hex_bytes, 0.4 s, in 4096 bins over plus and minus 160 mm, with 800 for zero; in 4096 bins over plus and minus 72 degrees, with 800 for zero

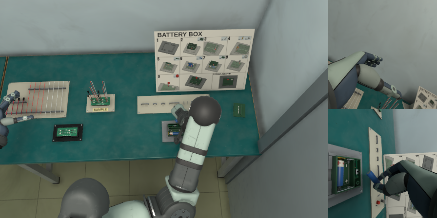R 81 1209 496, 28 94 22, -62 0 78, 2, tips 13 29 104, 14 50 105, 5 37 53, -8 35 48. L -453 891 402, 80 9 59, 58 13 -80, 81, tips 13 10 103, 18 -89 104, 3 -89 105, -11 -90 102. Base. Camera 1279, 0 92 40, 100 0 0

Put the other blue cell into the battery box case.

94071979F8E4791A24FF880080080080080080080180D7F680080C7F57FD7FD7FD800800800000800800800800800800800800800800800800800800800
